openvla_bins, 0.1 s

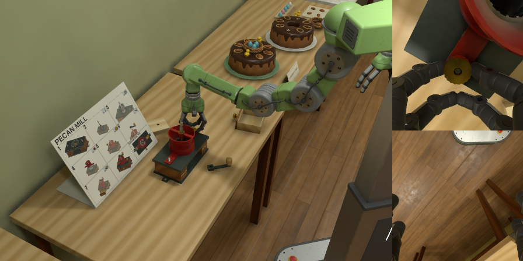R 732 -183 1779, -1 77 64, -97 14 -18, 126, tips 18 -74 147, 18 74 147, -18 74 147, -18 -74 147. L -14 -14 1823, -1 80 60, -100 2 -4, 23, tips 18 19 146, 18 -20 146, -18 -5 141, -18 5 141. Base. Camera 2078, 1 -77 -64

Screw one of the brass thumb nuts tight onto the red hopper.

128 128 128 128 128 128 255 128 128 128 128 128 128 128 128 128 128 128 128 128 128 127 128 131 130 15 128 128 128 128 128 128 128 128 128 128 128 128 128 128 128
